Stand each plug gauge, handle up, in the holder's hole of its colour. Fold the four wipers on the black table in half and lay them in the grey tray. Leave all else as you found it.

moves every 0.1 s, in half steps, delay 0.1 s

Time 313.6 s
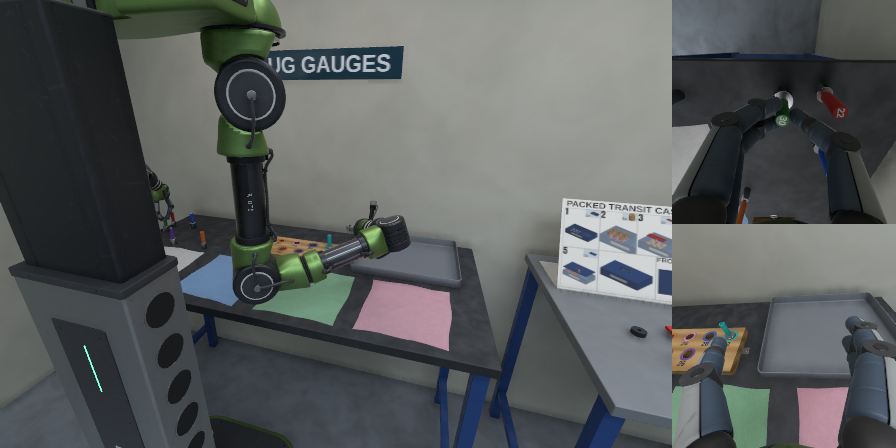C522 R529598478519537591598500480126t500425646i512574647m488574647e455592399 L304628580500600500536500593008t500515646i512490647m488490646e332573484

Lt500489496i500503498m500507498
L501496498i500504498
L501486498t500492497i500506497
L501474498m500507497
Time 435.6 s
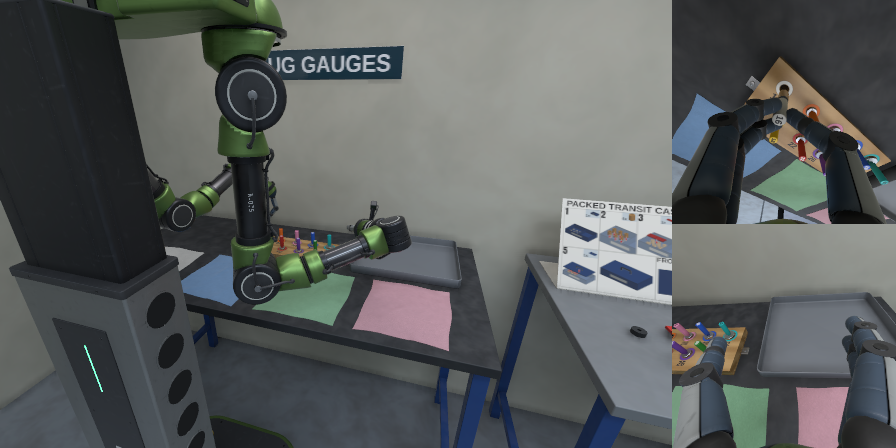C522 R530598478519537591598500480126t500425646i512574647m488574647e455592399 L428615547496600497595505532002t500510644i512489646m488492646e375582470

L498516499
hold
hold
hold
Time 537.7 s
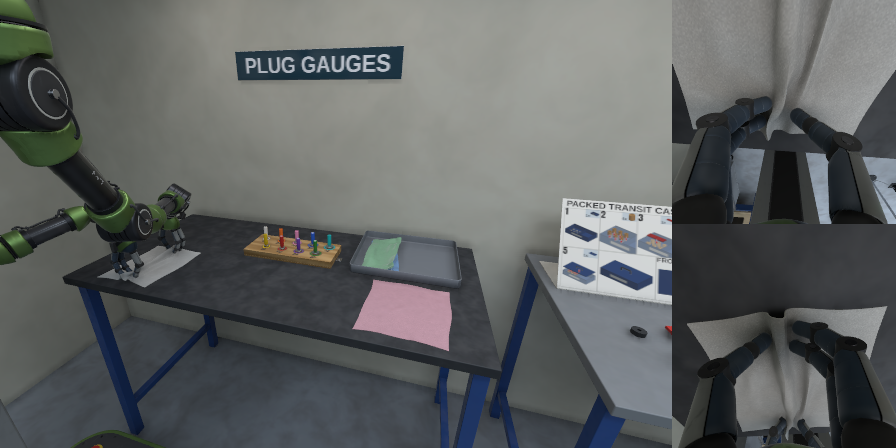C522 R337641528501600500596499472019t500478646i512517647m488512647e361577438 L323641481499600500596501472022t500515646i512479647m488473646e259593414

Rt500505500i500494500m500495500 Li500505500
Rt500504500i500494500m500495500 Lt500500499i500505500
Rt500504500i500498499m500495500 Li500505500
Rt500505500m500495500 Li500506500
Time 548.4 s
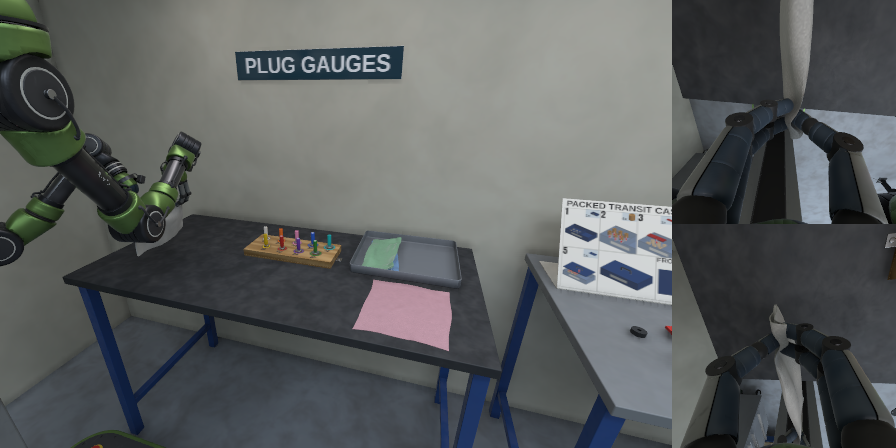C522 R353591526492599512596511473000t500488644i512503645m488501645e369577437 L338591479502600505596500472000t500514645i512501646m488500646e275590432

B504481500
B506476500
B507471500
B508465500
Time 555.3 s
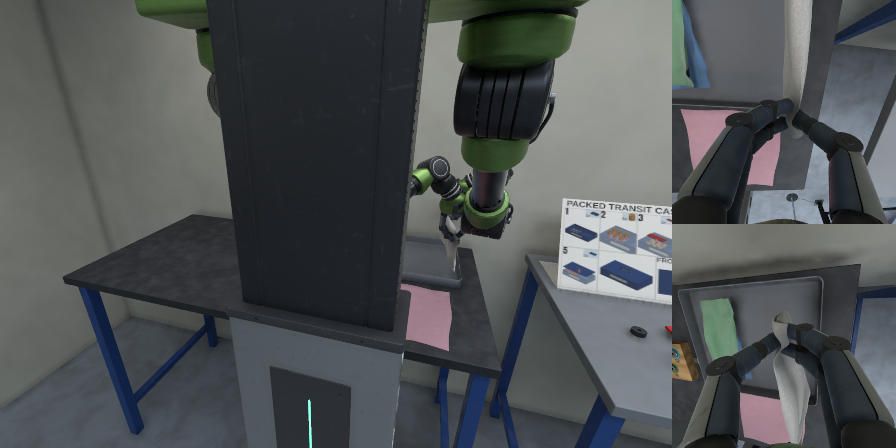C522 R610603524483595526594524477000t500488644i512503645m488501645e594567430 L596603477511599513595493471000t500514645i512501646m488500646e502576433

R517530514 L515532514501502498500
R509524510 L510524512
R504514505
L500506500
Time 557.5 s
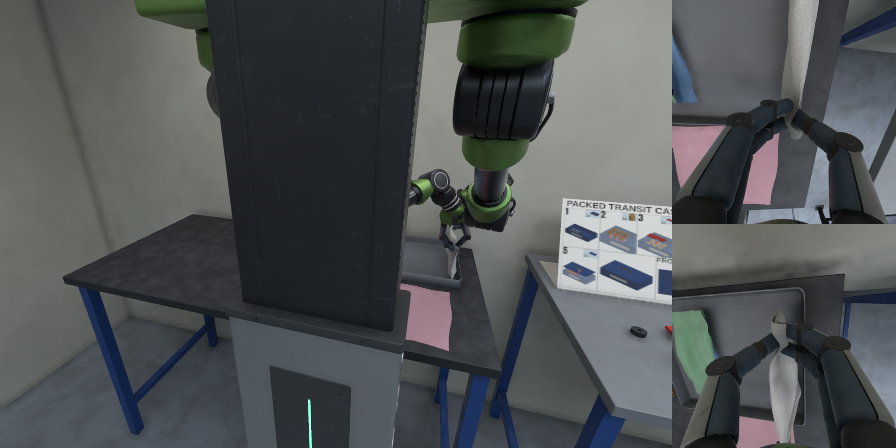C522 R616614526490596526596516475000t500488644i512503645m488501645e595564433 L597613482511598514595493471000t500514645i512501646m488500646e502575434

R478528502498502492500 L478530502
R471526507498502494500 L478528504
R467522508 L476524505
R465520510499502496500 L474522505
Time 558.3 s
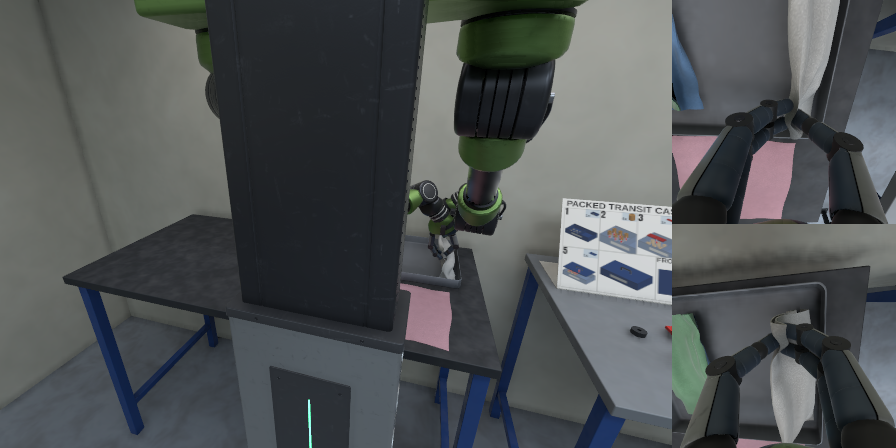C522 R607623529497597523596509473000t500488644i512503645m488501645e589567433 L589623484510598514595494471000t500514645i512501646m488500646e496579433

R467524508 L474524505
R466524506 L474524505
R467524508499500498500 L474526505
R467524508 L473526506501500502500
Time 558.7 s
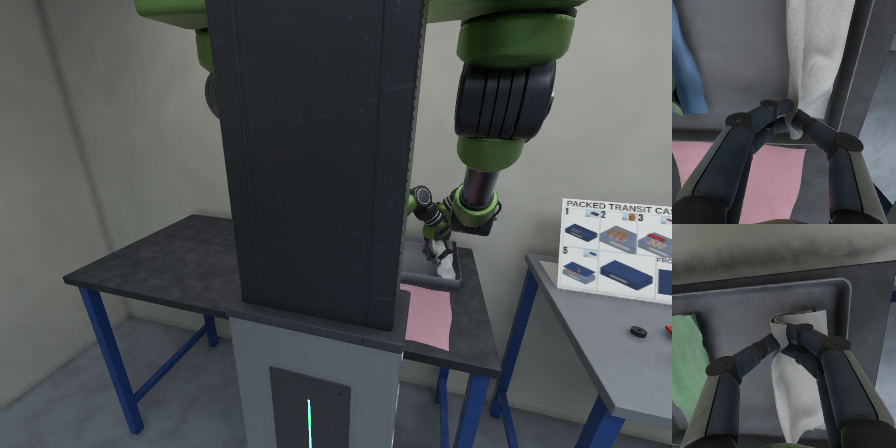C522 R601628531498597524596509473000t500488644i512503645m488501645e586567433 L585628485510599514595495471000t500514645i512501646m488500646e493581432

R467522508 L473524506
R467524508 L474524505
R467524508 L473524506
R465522508 L473524506502498501500
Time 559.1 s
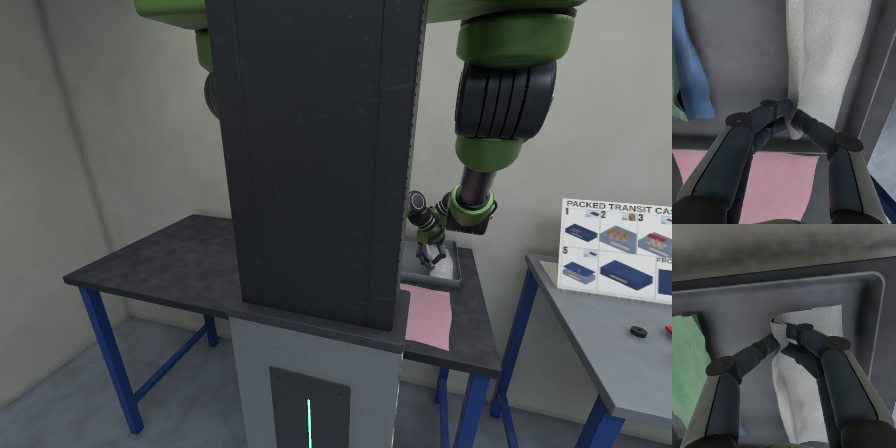C522 R596633533498597523596508473000t500488644i512503645m488501645e584567434 L581632486509599514596496471000t500514645i512501646m488500646e490582431

R466520506 L473520506
R470518505 L474518505
R476514503 L476516505
R480512504 L482514503
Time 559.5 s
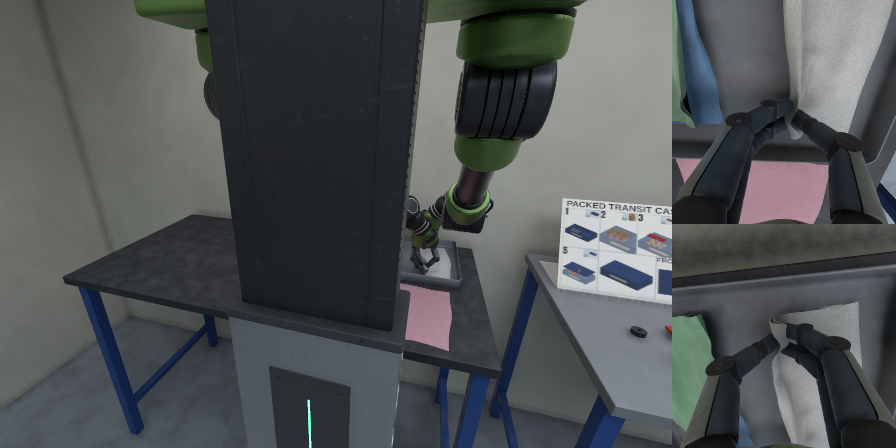C522 R591637534498597523596508473000t500488644i512503645m488501645e582567435 L576636488508598515596497471000t500514645i512501646m488500646e487584430

R484508503 L486508502
R488504501 L490506501
R492502500
R496500499499500498500
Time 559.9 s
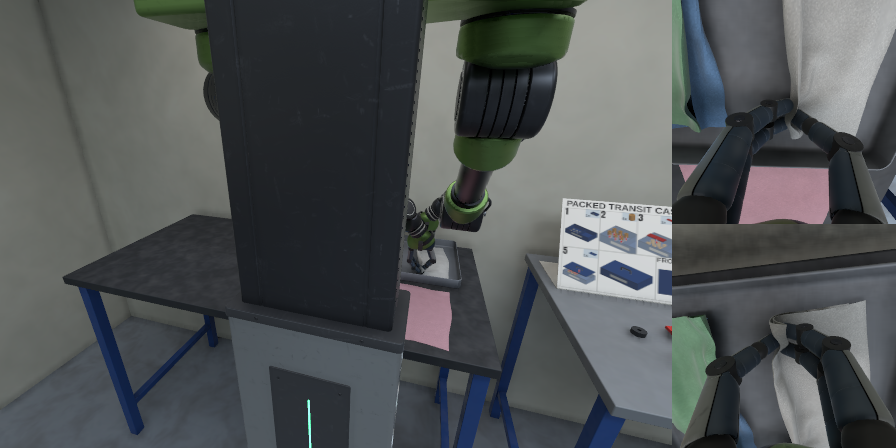C522 R588638535498597523596508473000t500488644i512503645m488501645e581566436 L574638488508598515596497471000t500514645i512501646m488500646e486584430

hold
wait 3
L498498499
R499496496
hold
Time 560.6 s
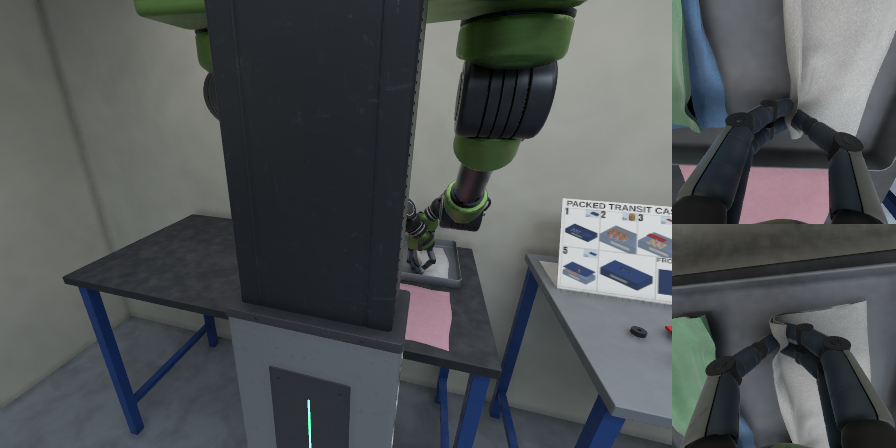C522 R588639535499597523596507473000t500488644i512503645m488501645e581566437 L574638488508598515596497471000t500514645i512501646m488500646e486584430

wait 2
Li500503498
R496498499t500498501i500505501m500504501 L496500499t500500499i500496500m500496500
R494498500t500491502i500515502m500516502 L494500500t500507500i500483501m500484501
R492498500t500487502i500521502m500523502 L492498500t500511501i500480501m500478501
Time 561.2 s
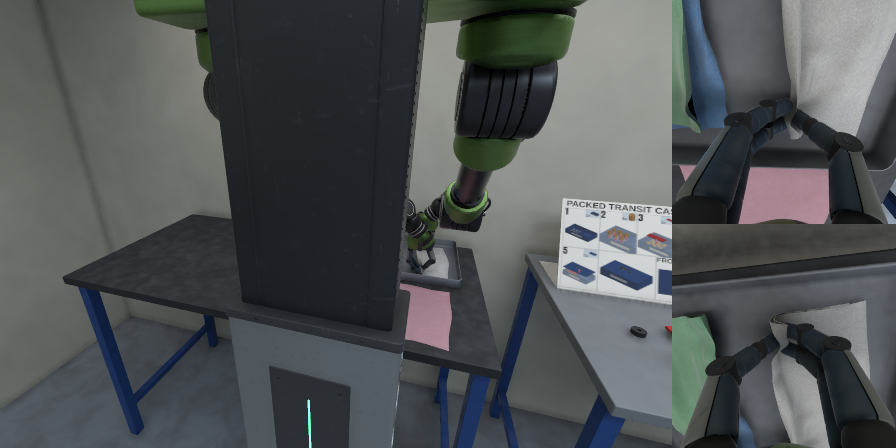C522 R588639535499597523596507473000t500487644i512505645m488502645e581566436 L574639488508598515596497471000t500514644i512500646m488498646e485584430

R489498499t500488501i500518501m500520501 L490498501t500511501i500482500
R489498499m500513500 L490498501t500507501i500485500m500486500
R489498499 L490498501m500493500
R490498501 L490498501
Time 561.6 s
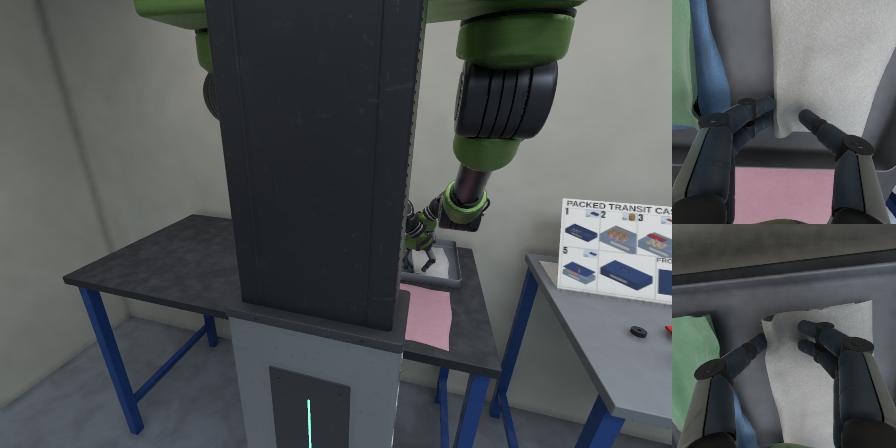C522 R587639535499597523596507473032t500475645i512524647m488523647e580566437 L572639489508598515596497471030t500525645i512479646m488477647e485585429

R490498501 L490498501
R488496501 L488498501
R486496502 L484496503
R482496501 L482496503
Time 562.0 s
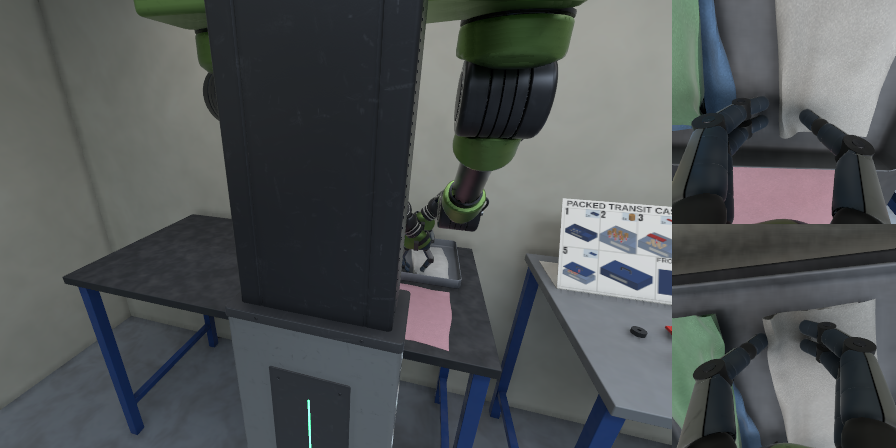C522 R585639536499597523596507473034t500474645i512525647m488525647e579566437 L571638489508598515596497471034t500526645i512475647m488475647e484585429

R478494502 L478496504
R476492503 L476494505
R474488505 L474490505
R476484505 L476484505
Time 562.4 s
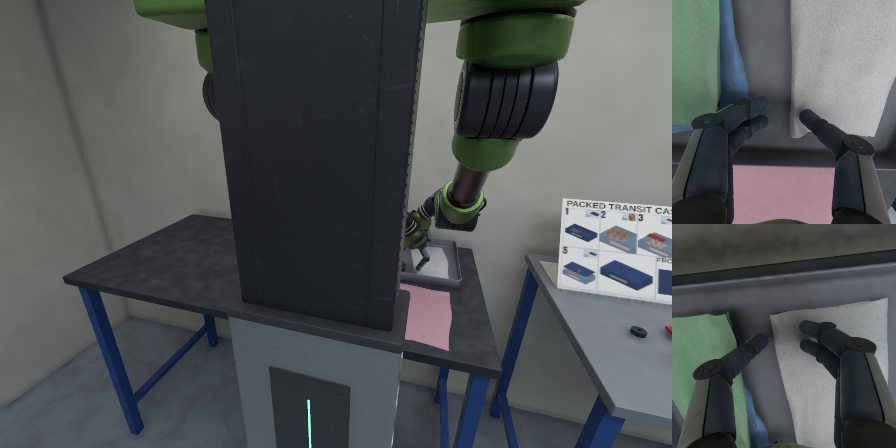C522 R581638537499597523596507473034t500474645i512525647m488525647e578567437 L567638490508598515596497472034t500526645i512475647m488475647e482586429

R480472504 L480472504
R484462503 L484462503
R489450499 L490450501
R495444497 L496446499
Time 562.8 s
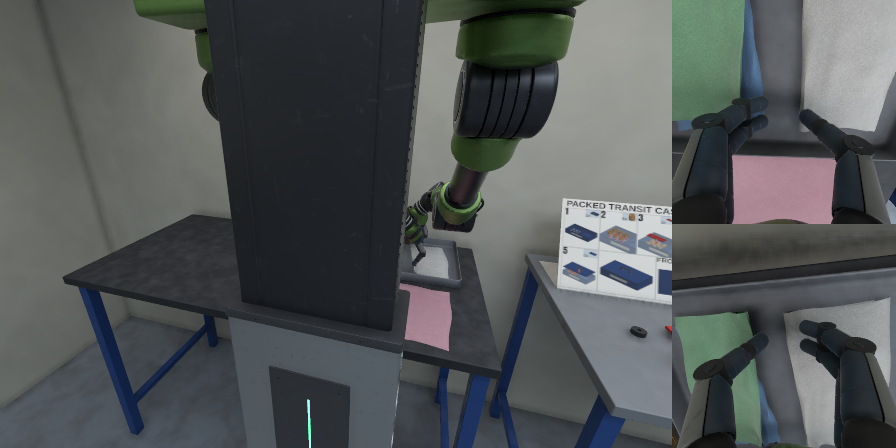C522 R578633538499597523596507473034t500474645i512525647m488525647e576567437 L564633491508598516596497471034t500526645i512475647m488475647e480587428

R503446497 L503448497
R507454496 L507456496
R507468496 L509466495
R505478496 L507478496
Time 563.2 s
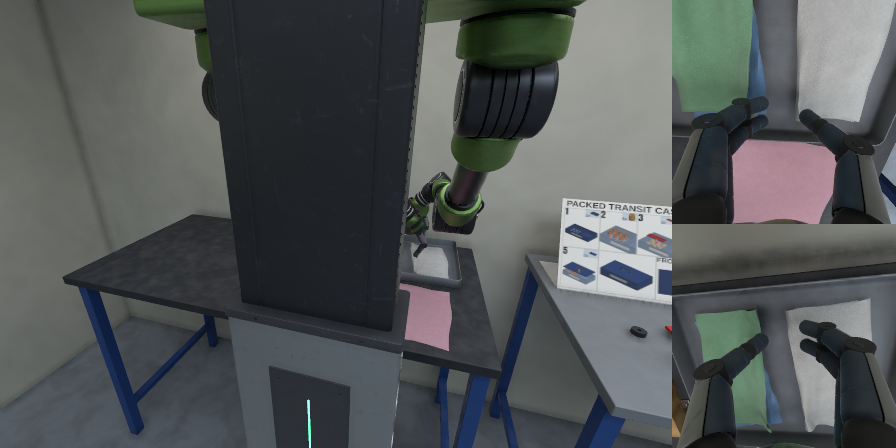C522 R579624538499597523596507473034t500474645i512525647m488525647e576568436 L564624491508598516596497471034t500526645i512475647m488475647e481586429

R503488497 L503488497
L499494498
hold
hold
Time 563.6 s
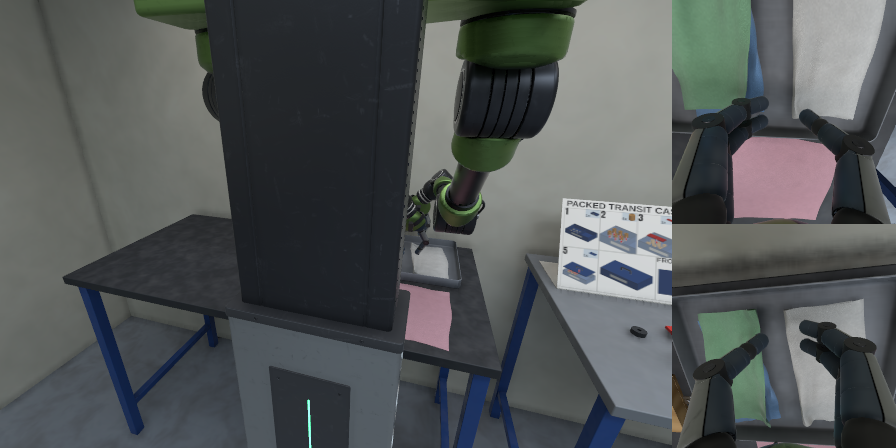C522 R580622537499597523596507473034t500474645i512525647m488525647e576568436 L565622491508598515596497471034t500526645i512475647m488475647e482586429

R496496487t500496500i500504500m500504500 L494498487498500501500t500504500i500496500m500496500
R494494473498502501500t500487500i500513500m500512500 L490498474t500513500i500487500m500487500
R490494453m500512500 L485496456497502503500
R488492439496502501500 L479496442497502503500
R483492422494502502500m500505500 L474494424495502504500
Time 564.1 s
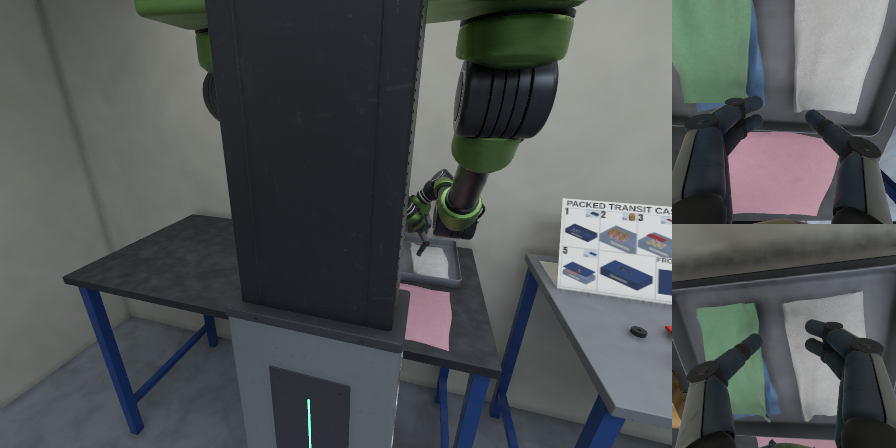C522 R579622534499597522596507472051t500465645i512534647m488533647e576571432 L564622487507599514596497471052t500535646i512466647m488467647e480587427

R482492409494502502500 L470496411492502502500
R479492400492502502500 L468496405492502502500
R478494398492502502500 L467498401493502504500
R478498398492502500500 L469500401495502504500
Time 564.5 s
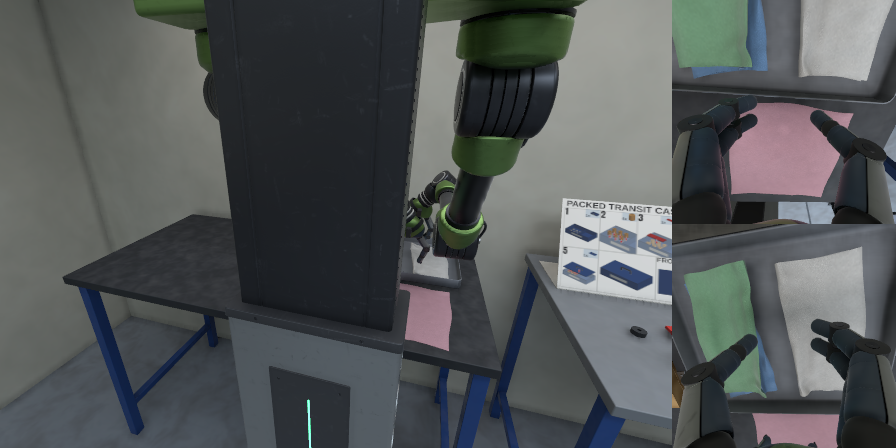C522 R576621519498598519595507471059t500461645i512537647m488538647e573580420 L559621473506599511595498470059t500539645i512463647m488463647e474590420

R476504399492502500500 L471504400495502504500
R474506399489502499500 L471506400495502504500
R474508399489502499500 L471508400493502504500
R475508401489502499500 L471508400
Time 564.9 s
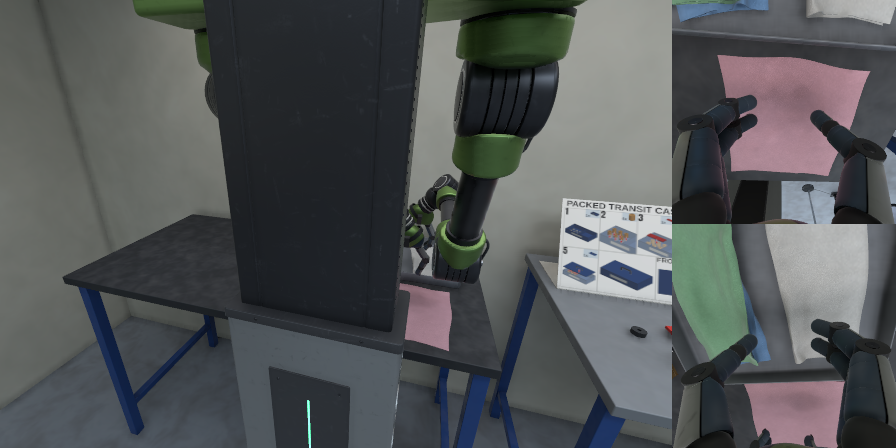C522 R572621500498599514595506469059t500461645i512538647m488538647e569587405 L554622455504600508595499469059t500539645i512463647m488463647e465592412

R475508401489502499500 L473508400494502502500
R475508401489502499500 L473510402494502502500
R475510401489502499500 L473512402493502504500
R477520409489502499500 L473518410495502504500
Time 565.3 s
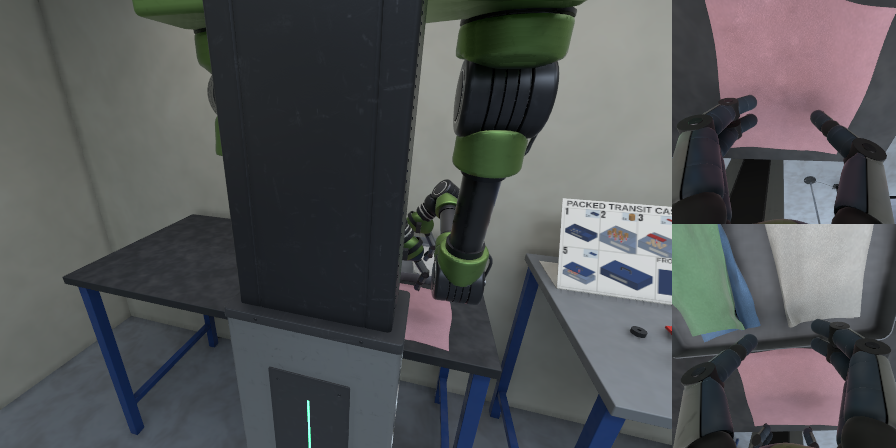C522 R568622483499600508595504468059t500461645i512538647m488538647e566591391 L549623437502600504595499468059t500539645i512463647m488463647e456593406

R478530419489502499500 L476526419495502504500
R481542435491502498500 L482536432
R485548450493502498500 L486544446496502501500
R489550464495500497500 L490546459
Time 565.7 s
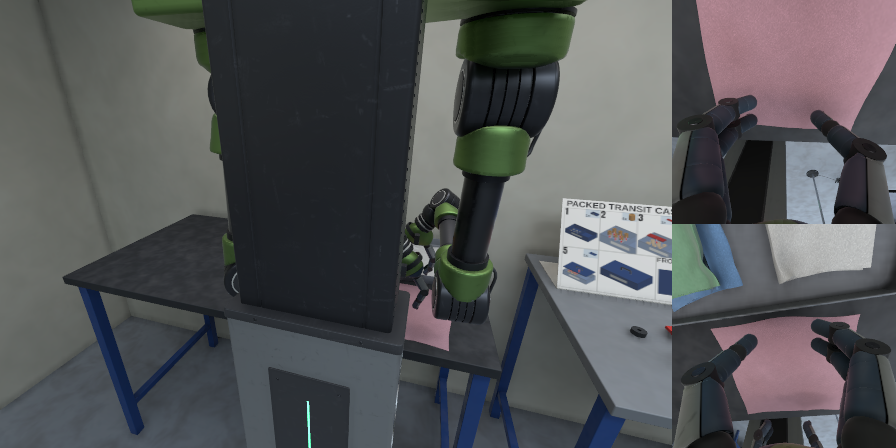C522 R564627468500600503594501466059t500461645i512538647m488538647e563592379 L545628422500600502594501467059t500539645i512463647m488463647e448592403

R492546473 L491546469
R495542483498500499500 L494540479498500501500
R497536488 L497536488
R498528494 L499528496
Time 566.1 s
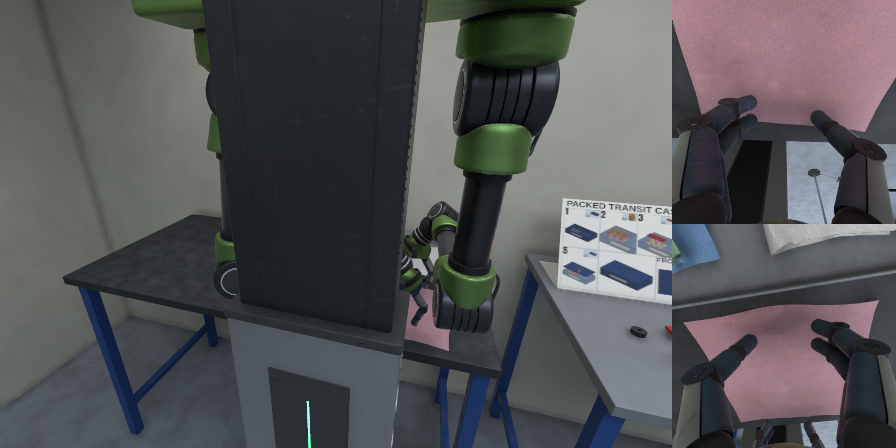C522 R563636463501600500594499466059t500461645i512538647m488538647e561593373 L543636416499600500594501466059t500539645i512463647m488463647e444592403

R499520498 L499522498
R499514498 L499514498
R499508498 L499508498
hold
